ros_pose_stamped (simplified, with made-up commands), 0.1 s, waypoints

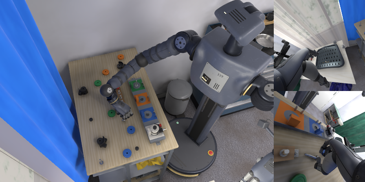R 461 -284 38, 21 13 -97, -51 86 0, 7, tips 18 32 106, 18 63 107, 6 43 73, -10 40 65, -21 39 59. L 380 360 400, 0 0 -100, -100 0 0, 96, tips 15 12 123, 21 -106 124, 4 -106 125, -13 -107 122, -28 -104 102. Base. Camera 809 235 1199, -38 -43 -82, -75 66 0
right_pose: {position: {x: 0.4612, y: -0.2839, z: 0.0378}, orientation: {x: -0.264, y: 0.957, z: 0.034, w: 0.117}}
right_gripper: {position: 0.0067}
right_thumb: {thumb_x: 0.0178, thumb_y: 0.0315, thumb_z: 0.1057}
right_index: {index_x: 0.0182, index_y: 0.0630, index_z: 0.1070}
right_middle: {middle_x: 0.0061, middle_y: 0.0433, middle_z: 0.0730}
right_ring: {ring_x: -0.0097, ring_y: 0.0402, ring_z: 0.0650}
right_little: {little_x: -0.0211, little_y: 0.0391, little_z: 0.0588}
left_pose: {position: {x: 0.3797, y: 0.3601, z: 0.3995}, orientation: {x: 0.707, y: -0.707, z: 0.000, w: 0.001}}
left_gripper: {position: 0.0960}
left_thumb: {thumb_x: 0.0151, thumb_y: 0.0120, thumb_z: 0.1231}
left_index: {index_x: 0.0211, index_y: -0.1057, index_z: 0.1242}
left_middle: {middle_x: 0.0040, middle_y: -0.1062, middle_z: 0.1253}
left_ring: {ring_x: -0.0125, ring_y: -0.1069, ring_z: 0.1215}
left_little: {little_x: -0.0281, little_y: -0.1044, little_z: 0.1022}
base: {forward: 0.0000, left: 0.0000, turn_left: 0.000}

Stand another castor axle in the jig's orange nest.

right_pose: {position: {x: 0.4592, y: -0.2854, z: 0.0386}, orientation: {x: -0.184, y: 0.977, z: 0.023, w: 0.110}}
right_gripper: {position: 0.0090}
right_thumb: {thumb_x: 0.0178, thumb_y: 0.0298, thumb_z: 0.1060}
right_index: {index_x: 0.0177, index_y: 0.0645, index_z: 0.1072}
right_middle: {middle_x: 0.0060, middle_y: 0.0435, middle_z: 0.0723}
right_ring: {ring_x: -0.0097, ring_y: 0.0402, ring_z: 0.0658}
right_little: {little_x: -0.0210, little_y: 0.0392, little_z: 0.0598}
left_pose: {position: {x: 0.3789, y: 0.3610, z: 0.3996}, orientation: {x: 0.707, y: -0.707, z: 0.000, w: 0.000}}
